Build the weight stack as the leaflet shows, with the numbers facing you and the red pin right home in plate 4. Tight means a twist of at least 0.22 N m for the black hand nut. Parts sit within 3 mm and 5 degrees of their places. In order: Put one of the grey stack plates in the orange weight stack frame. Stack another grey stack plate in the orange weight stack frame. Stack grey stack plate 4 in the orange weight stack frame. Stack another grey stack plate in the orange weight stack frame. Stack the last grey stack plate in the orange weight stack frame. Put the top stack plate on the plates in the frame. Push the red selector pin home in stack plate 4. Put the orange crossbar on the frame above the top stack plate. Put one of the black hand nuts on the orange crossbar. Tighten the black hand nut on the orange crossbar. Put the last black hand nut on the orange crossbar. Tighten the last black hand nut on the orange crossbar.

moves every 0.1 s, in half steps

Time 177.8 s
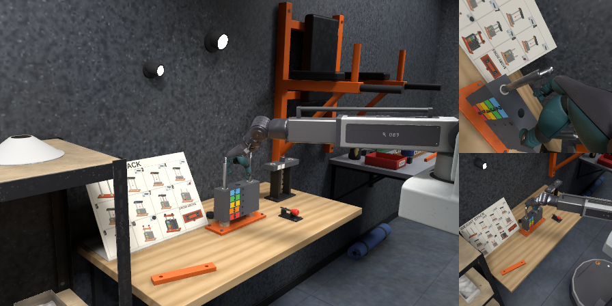C512 R513595594514595527417496556071t515504622i523590623m507591623r491532578l482532570e555547559

R502468502
hold
hold
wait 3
R498502504
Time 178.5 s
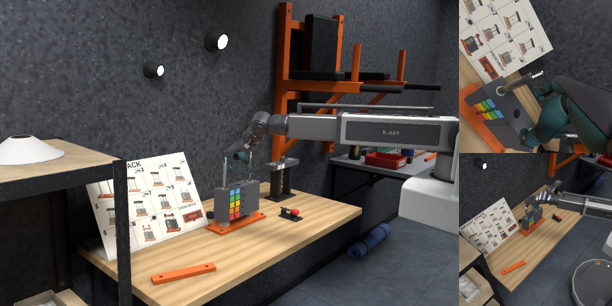C512 R514592594514595527417496556071t515504622i523590623m507591623r491532578l482532570e555544559

hold
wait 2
Ri500501500
Rt500497500i500504499m500502500r500500502
Rt500492500i499508498m499506500r498506520l500501509
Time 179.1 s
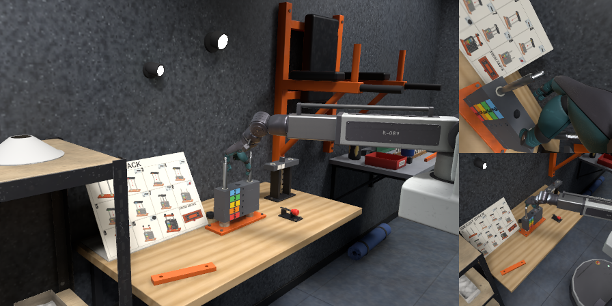C512 R513592594514595527417496556072t515504622i523592622m507591623r491532579l482532570e555544559

Rt500488500i498510497m498511500r496533540l495518528
Rt500489500i498509497m498512500r496560539l491548533
Rr498561522l489561520
Rr500540504l494551502
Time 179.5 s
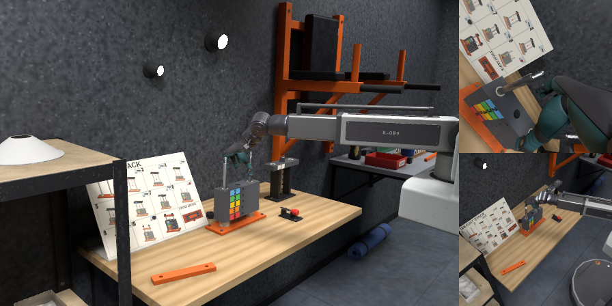C512 R513592594514595527417496556093t515491622i521603619m505604623r487584623l473573606e555544559

Rr501518497l499527494
Rt500499500r500510497l501511495
R502494506t500502500i500499500m500499500r500504498l501503498
R509482516t500507501i500497501m500498500
